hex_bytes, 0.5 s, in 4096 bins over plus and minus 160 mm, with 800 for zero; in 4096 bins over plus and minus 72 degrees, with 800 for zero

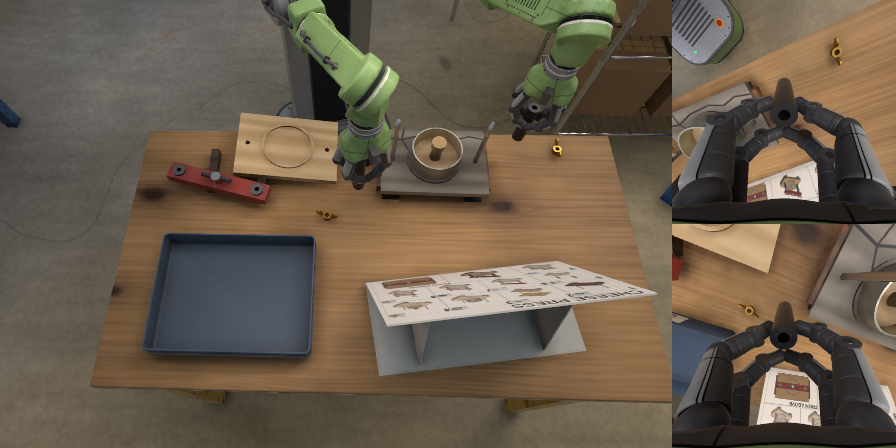R 40 812 495, 0 100 1, 94 0 34, 18, tips 19 -17 146, 18 17 146, -18 5 142, -18 -6 142. L 396 815 620, -1 100 1, 90 1 -43, 18, tips 18 17 146, 18 -17 146, -18 -6 142, -18 5 142. Base. Camera 1790, -2 91 42, 100 2 0

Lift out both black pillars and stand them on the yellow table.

7EE7CEB2B800800800F9280080080080080080080080080080080080082E829B30800800800F9A800800800800800800800800800800800800800800800
